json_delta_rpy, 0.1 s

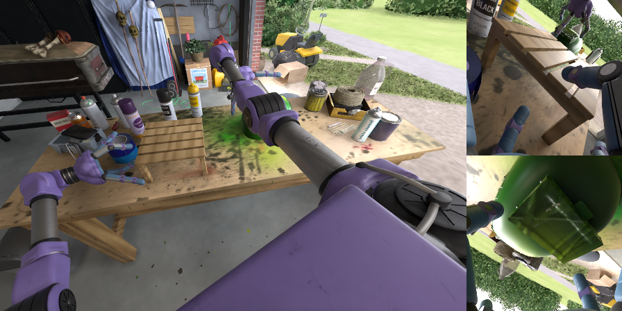R 739 -587 189, -19 -62 -76, 94 -35 5, 156, tips 0 -88 179, 146 0 157, 0 88 179, -146 0 157. L 736 55 112, 15 -98 -14, -18 -16 97, 76, tips 0 48 179, 143 0 160, 0 -48 179, -143 0 160. Camera 88 -42 630, 59 -37 -72, -53 -85 0

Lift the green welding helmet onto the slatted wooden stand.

{"right": {"position": {"x": -1.0, "y": -1.9, "z": -6.7}, "rotation": {"roll": 0.1, "pitch": 0.2, "yaw": -0.2}}, "left": {"position": {"x": -1.1, "y": -7.9, "z": 0.0}}}
